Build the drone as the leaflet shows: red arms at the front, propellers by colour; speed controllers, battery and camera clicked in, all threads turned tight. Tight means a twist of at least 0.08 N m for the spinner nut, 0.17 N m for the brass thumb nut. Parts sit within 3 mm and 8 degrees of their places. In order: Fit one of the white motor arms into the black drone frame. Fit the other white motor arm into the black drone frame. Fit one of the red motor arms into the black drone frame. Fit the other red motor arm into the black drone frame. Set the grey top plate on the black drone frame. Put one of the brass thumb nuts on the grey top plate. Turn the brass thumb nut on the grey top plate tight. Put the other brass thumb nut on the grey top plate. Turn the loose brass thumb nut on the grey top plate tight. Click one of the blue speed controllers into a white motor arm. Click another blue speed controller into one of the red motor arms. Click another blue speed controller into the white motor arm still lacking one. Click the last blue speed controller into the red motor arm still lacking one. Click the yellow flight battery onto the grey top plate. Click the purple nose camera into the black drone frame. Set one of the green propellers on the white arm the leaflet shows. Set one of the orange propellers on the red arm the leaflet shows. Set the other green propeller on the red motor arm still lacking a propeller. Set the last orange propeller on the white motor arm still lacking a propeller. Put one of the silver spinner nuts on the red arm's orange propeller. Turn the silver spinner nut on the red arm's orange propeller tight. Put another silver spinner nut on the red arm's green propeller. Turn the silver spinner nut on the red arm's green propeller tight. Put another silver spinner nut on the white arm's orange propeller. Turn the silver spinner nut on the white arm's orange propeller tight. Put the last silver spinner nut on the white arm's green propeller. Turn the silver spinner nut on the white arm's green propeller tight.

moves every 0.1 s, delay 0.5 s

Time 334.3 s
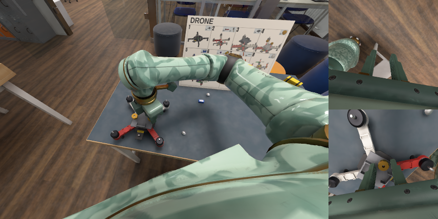C557 R487595303501600501561500421024e553557326 L349581270500600501463499593031e367538200 E480557

R501500499500562499500
R501500499500562499500
R501500499500562499500
R501500499500561499500e497480501
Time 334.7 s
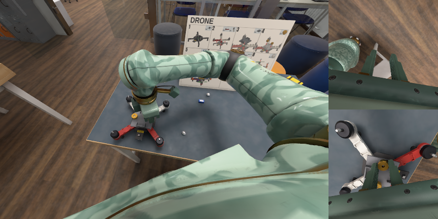C557 R487595303500600501521501402023e553553327 L349581270500600501463499593031e367538200 E480557

R501500499500561499500
R501500499500559499500
R501500499500545499500
R501500499500530499500
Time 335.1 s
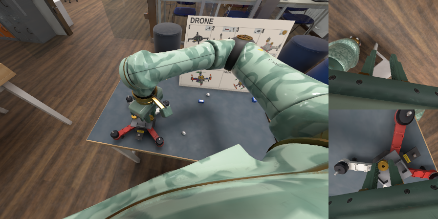C557 R487595303500600501436501423023e554544329 L349581270500600501463499593031e367538200 E480557

R501500499500522499500
R501500499500520499500
R501500499500520499500
R501500499500523499500
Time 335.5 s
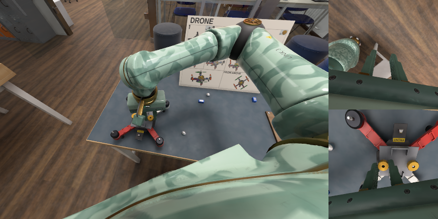C557 R487595303500600501400500500023e554536330 L349581270500600501463499593031e367538200 E480557

R501500499500537499500e497490499
R501500499500552499500
R501500499500560499500
R501500499500561500500
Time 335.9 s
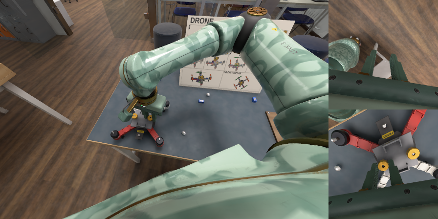C557 R487595303500600501407500538023e553531329 L349582270500600501463499593031e367538200 E480557

R501500498500561500500
R501500498500558499500
R501500498500545499500
R501500498500530499500
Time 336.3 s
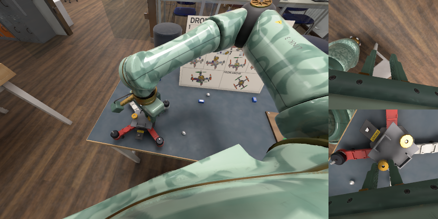C557 R487595303500600501439499580023e552526329 L349581270500600501463499593031e367538200 E480557

R501500498500522500500
R501500498500520500500e499497499
R501500498500520500500
R501500498500523500500
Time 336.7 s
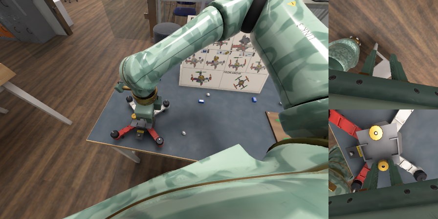C557 R487595303500600501522499597023e550517327 L349582270500600501463499593031e367538200 E480557

R501500498500536499500
R501501498500549499500
R501501498500544500500
R501500498500529500510
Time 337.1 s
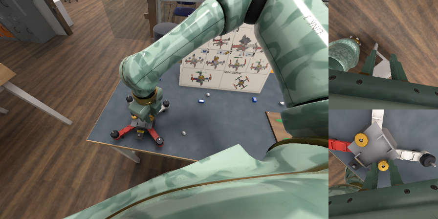C557 R487595303500600502557499582023e549514326 L349582270500600501463499593031e367538200 E480557

R501500498499511500509
R500500499500498500500
R500500500500493500500
R500500500500493500500
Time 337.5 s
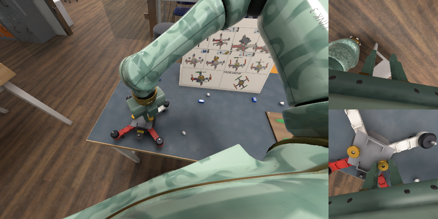C557 R487595303500600502590499543023e548509324 L349581270500600501463499593031e367538200 E480557

R500499500500493500500
R500499500500489500500
R500499500500470500500
R501499500500451500500
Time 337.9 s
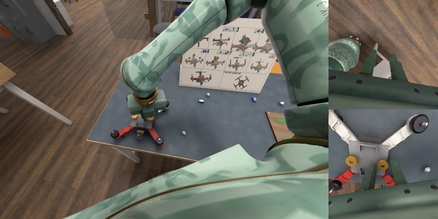C557 R487595303500600501598499521032e547506323 L349581270500600501463499593031e367538200 E480557

R500500499499441500500
R500500499499439500500
R500499500500439501500
R500499500500439501500
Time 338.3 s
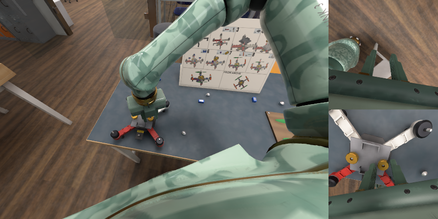C557 R487595303501600501594499533032e547507324 L349581270500600501463499593031e367538200 E480557

R501500500500438500500
R500500499500438500500e503524504
R500500499500439500500
R501500500500439500500
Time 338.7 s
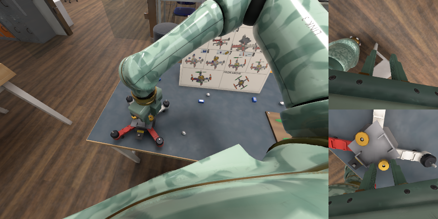C557 R487595303501600501543499590032e549515327 L349581270500600501463499593031e367538200 E480557

R501499500500439501500
R500499500499439501500
R500500500500439500500
R500500500500439500500e501523500
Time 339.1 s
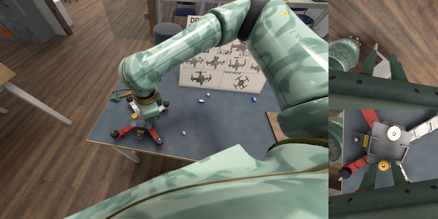C557 R487595303501600501456499590032e552524329 L349581270500600501463499593031e367538200 E480557

R500500499500438500500
R500500500500439500500
R500500500500439501500
R501500500500439501500
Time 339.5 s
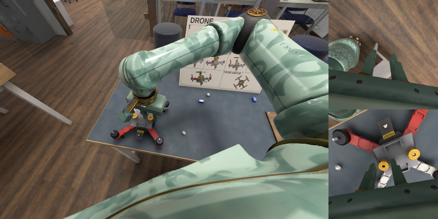C557 R487594303500600501402500522032e553533330 L349581270500600501463499593031e367538200 E480557

R501500500500438500500e500523496
R500499500500439500500
R500500499500439500500
R500500499500441500500
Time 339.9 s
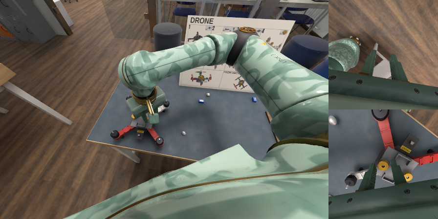C557 R487595303501600501422502438032e553542329 L349581270500600501463499593031e367538200 E480557

R500500500500455500500
R500500500500471500500e499513497
R501500500500486500500
R501500499500495500500
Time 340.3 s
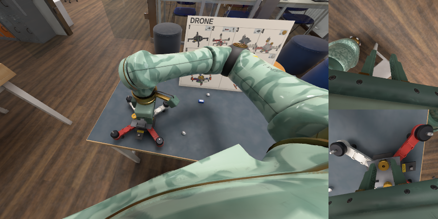C557 R487595303501600501500501400032e553551328 L349582270500600501463499593031e367538200 E480557

hold
hold
R500499500500509500486
R500499500500521500500
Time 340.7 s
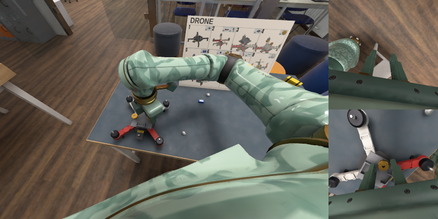C557 R487595303501600502562501421032e553558326 L349582270500600501463499593031e367538200 E480557

R500499500500538500500
R500499499500553500500e502482505
R500500499500560500494
R500500499500561500500
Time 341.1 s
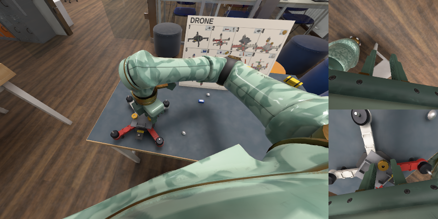C557 R487595303501600501565501424032e553558326 L349581270500600501463499593031e367538200 E480557

R500500499500561499500
R501499499500561499500e500480503
R501499499500562499500
R500499499501561499500
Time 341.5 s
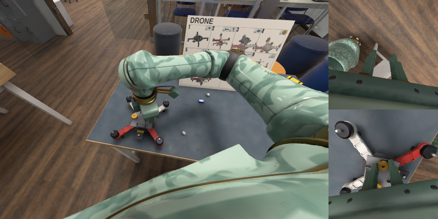C557 R487595303500600501520501402023e553553327 L349581270500600501463499593031e366538200 E480557

R500500499501561499500
R500500499500561500500
R501500499500561500500e498482499
R501500499500559499500
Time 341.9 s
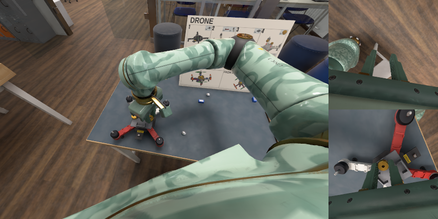C557 R487595303500600501436501423023e554544329 L349581270500600501463499593031e367538200 E480557

R501500499500545499500
R501500499500530499500
R501499499500522500500
R501499499500520500500
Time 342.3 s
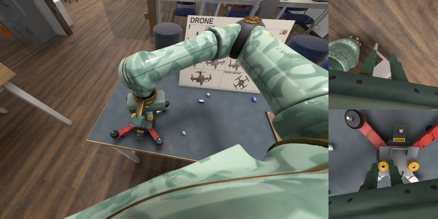C557 R487595303500600501400500501023e553535330 L349581270500600501463499593031e366538200 E480557

R501499499500520500500
R501500499500523499500
R501500499500537499500
R501500499500551500500
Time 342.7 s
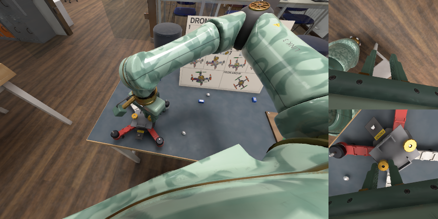C557 R487595303500600502423499563023e553529329 L349582270500600501463499593031e367538200 E480557

R501500499500559500500e497484497
R501500499500561499500
R501500499500562499500
R501500498500559499500
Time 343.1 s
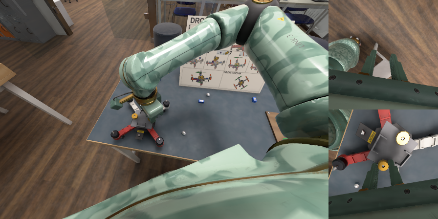C557 R487595303500600501446499584023e552525329 L349582270500600501463499593031e367538200 E480557

R501500498500545500500
R501500498500529500500
R501500498500522500500
R501500498500520499500
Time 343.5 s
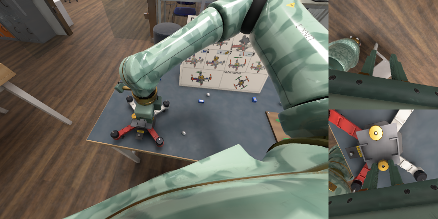C557 R487595303500600501524499597023e551518327 L349581270500600501463500593031e367538200 E480557

R501500498500520499500
R501500498500520500500
R501500498500521500500
R501500498500518500510
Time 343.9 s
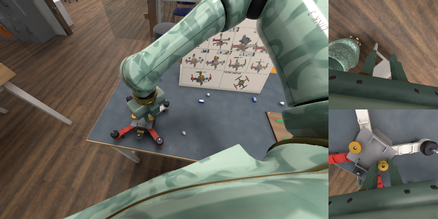C557 R487595303500600501579499562023e549511325 L349581270500600501463499593031e367538200 E480557

R501500498499503500509
R500499499499485500500
R500499500500464500500
R500499500500447500500
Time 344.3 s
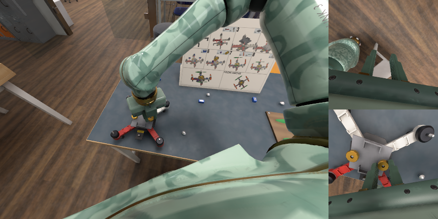C557 R487595303500600502594499535023e547507324 L349581270500600501463499593031e367538200 E480557

R500499500500439500500
R500499500500439500500
R500499500500439500500e506526507
R500500500499438500500
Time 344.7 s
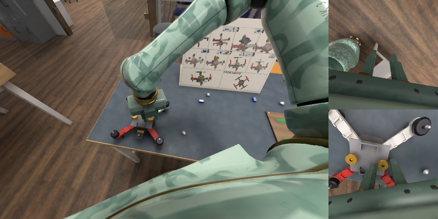C557 R487595303500600501595499530032e547507324 L349581270500600501463499593031e367538200 E480557

R501500500499439501500
R501500500500439501500
R500499499500439500500
R500499499500439500500
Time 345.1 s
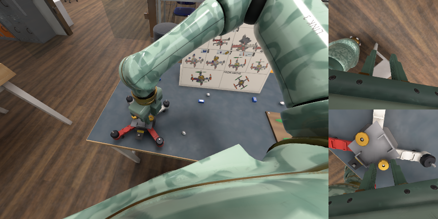C557 R487595303501600501543498590032e550515327 L349581270500600501463499593031e367538200 E480557

R500500500500439500500
R500500500500438501500
R500500500500438501500
R501500500500439500500
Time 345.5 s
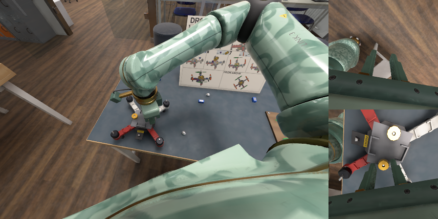C557 R487595303500600501456499590032e552525329 L349582270500600501463499593031e367538200 E480557

R501500500500439500500e501522499
R500499500500439500500
R500500500500439501500
R500500499500439501500
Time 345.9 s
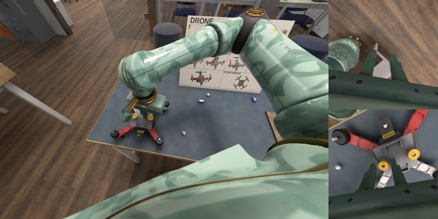C557 R487595303501600501402500522032e553533329 L349582270500600501463499593031e367538200 E480557

R501500499500439500500e499523496
R500499500500439500500
R500500500500439500500
R500500500500441500500
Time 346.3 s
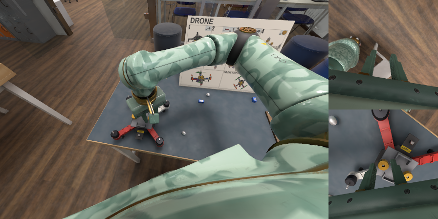C557 R487595303501600501422502438032e554542329 L349582270500600501463499593031e367538200 E480557

R500500500500455500500e498518496
R500500500500472500485
R501500499500494500500
R501499499500515500500
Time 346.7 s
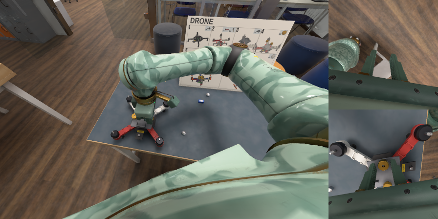C557 R487595303501600501500501400032e553551328 L349582270500600501463499593031e367538200 E480557

R500499500500537500500
R500500500500553500500
R500500500500560500500e502480505
R500500500500561499500
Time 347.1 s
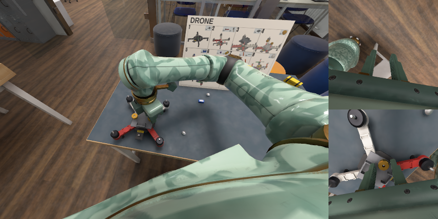C557 R487595303501600501561501421032e553558326 L349581270500600501463500593031e367538200 E480557

R500500500500561499500
R500500500500562500500e501480502
R500500500501562500500
R500500500501561499500
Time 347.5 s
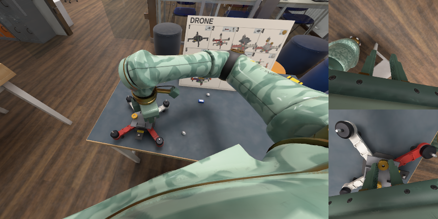C557 R487595303500600501520501402024e553553328 L349581270500600501463499593031e366538200 E480557

R500500500500561499500
R500500499500561499500e498481501
R500500499501561499500
R500500499501559499500
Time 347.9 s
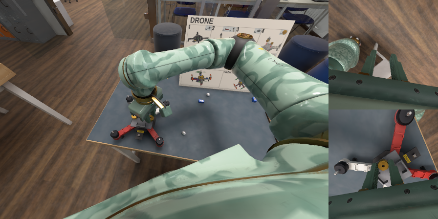C557 R487595303500600501436501423024e554544329 L349581270500600501463499593031e367538200 E480557

R500500499500545499500
R500500499500530500500
R500500499500522500500
R500500499500520500500
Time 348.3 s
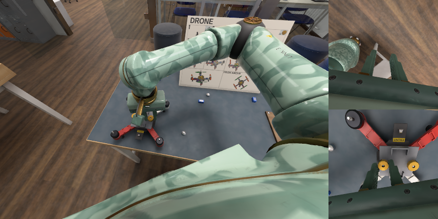C557 R487595303500600501400500502024e553535330 L349582270500600501463499593031e366538200 E480557

R500500499500520500500
R500500499500523500500
R500500499500537500500e499491499
R501500499500551500500
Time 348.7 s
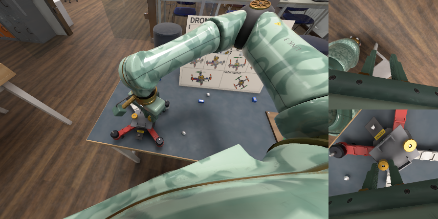C557 R487595303500600501423499563024e552528329 L349581270500600501463499593031e367538200 E480557

R501500499500559500500
R501500499500561499500
R501500499500562499500
R501500499500558499500
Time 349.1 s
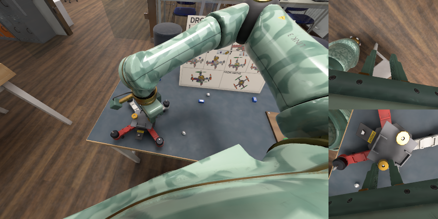C557 R487594303500600502446499584024e552525329 L349581270500600501463499593031e367538200 E480557

R501500499500545500500
R501500499500530500500
R501500499500522500500
R501500499500521499500
